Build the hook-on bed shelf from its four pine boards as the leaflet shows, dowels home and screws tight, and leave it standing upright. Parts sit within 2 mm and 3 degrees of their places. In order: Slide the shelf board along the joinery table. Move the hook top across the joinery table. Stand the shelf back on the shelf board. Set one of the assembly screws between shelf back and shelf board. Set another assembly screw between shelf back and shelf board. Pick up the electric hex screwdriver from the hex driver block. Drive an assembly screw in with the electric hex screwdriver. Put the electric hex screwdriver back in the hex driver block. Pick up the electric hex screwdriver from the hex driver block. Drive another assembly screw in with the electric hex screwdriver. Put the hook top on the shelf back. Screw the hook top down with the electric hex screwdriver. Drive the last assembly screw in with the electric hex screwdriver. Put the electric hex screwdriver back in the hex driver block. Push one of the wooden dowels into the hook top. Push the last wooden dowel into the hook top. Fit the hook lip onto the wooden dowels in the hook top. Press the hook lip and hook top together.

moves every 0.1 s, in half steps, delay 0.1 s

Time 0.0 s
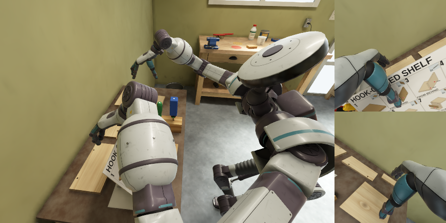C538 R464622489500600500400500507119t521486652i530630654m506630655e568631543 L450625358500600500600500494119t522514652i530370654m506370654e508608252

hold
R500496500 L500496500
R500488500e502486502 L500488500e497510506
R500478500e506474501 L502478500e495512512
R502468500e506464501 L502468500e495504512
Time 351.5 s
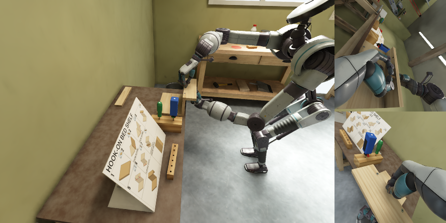C538 R532639493500600499407500463000t520554651i531562654m510562653e610589605 L548652503470405503539491592000t523454633i534434635m509444577e661698467

Lt506478486i504522484
Lt507475484i506524482
Lt507474484i506525481
hold
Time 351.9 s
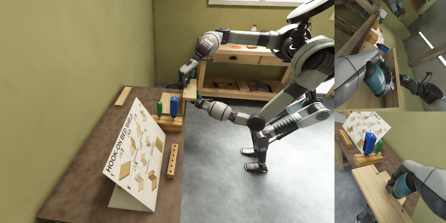C538 R532639493500600499407500463000t520554651i531562654m510562653e610589605 L548652503470405503538491592000t524454633i528433636m509444578e662698467

L494498499
hold
L494496499
L494494499
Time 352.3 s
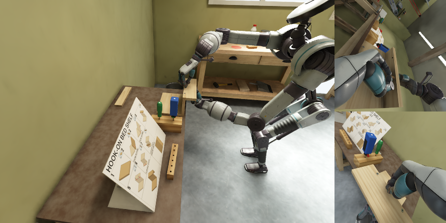C538 R532639493500600499407500463000t520554651i531562654m510562653e610589605 L548652503470405503538491592000t524454633i527433636m509444578e662698467

L494490499
L494488499
L494486499
L494484499
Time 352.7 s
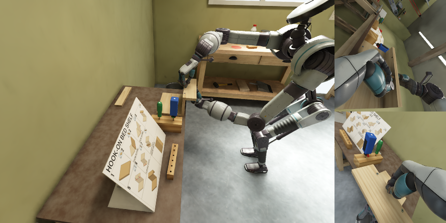C538 R531639493500600499407500463000t520554651i531562654m510562653e610589605 L548651503469405503538491592000t524454633i527433636m509444578e662698467

L494484499
L494482501
L494480501t505475484
L494478501
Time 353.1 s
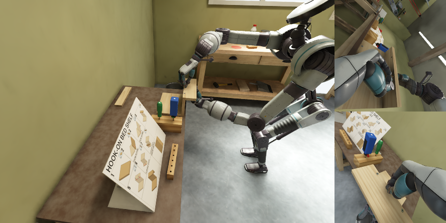C538 R531639493500600499407500463000t520554651i531562654m510562653e610589605 L548650503469405503538491592000t524454633i527433636m509444578e662698467

hold
hold
L496480500
R500530502
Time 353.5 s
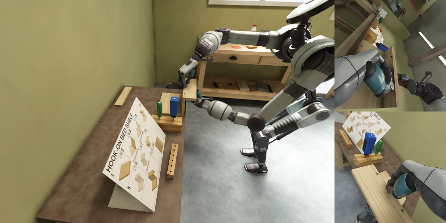C538 R531639493500600499407500463000t520554651i531562654m510562653e610589605 L548650503469405503538491592000t523454632i527433636m509444578e662698467

hold
L496484500
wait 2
L496488500
L496490500
L496494500
